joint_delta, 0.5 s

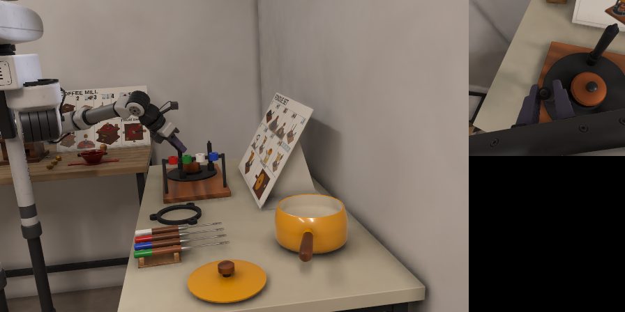R joints -110 77 85 138 127 81 -56, 604 285 98, 54 32 -78, 51 -86 0, 20. Torso joints 609. Base. Camera 626 -1205 445, 11 96 -25, 99 -12 -6

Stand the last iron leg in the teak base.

R493510475517473514496510 B500500500
